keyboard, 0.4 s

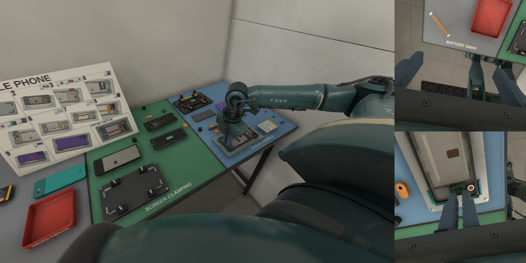R 119 443 387, 1 100 0, 53 -1 -85, 8. L -449 209 24, 0 100 0, 85 0 53, 110. Base. Head -32 45. Camera 482, 0 71 71, 100 0 0

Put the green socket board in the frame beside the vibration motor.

R> f2 x1
